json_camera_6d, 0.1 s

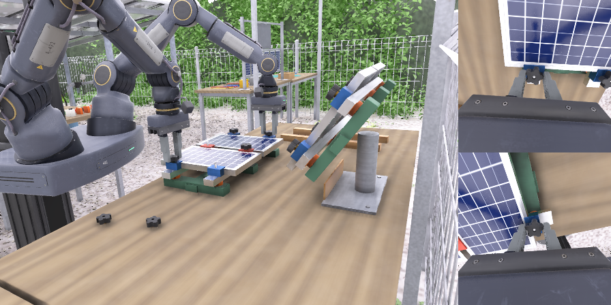R -159 9 952, 5 95 29, -63 26 -74, 32. L 138 -76 1177, 6 96 28, -85 -10 51, 31. Base. Camera 362, -5 -96 -29
{"right": {"position": [-0.159, 0.009, 0.952], "rotation": [0.778, 0.145, -0.611, -0.626, 0.261, -0.735], "gripper": 0.032}, "left": {"position": [0.138, -0.076, 1.177], "rotation": [-0.516, 0.270, -0.813, -0.854, -0.101, 0.510], "gripper": 0.031}, "base": [0.000, 0.000, 0.000]}

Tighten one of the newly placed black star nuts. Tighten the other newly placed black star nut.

{"right": {"position": [-0.158, 0.008, 0.951], "rotation": [0.779, 0.142, -0.611, -0.625, 0.260, -0.736], "gripper": 0.044}, "left": {"position": [0.138, -0.076, 1.177], "rotation": [-0.522, 0.273, -0.808, -0.851, -0.102, 0.515], "gripper": 0.044}, "base": [0.000, 0.000, 0.000]}
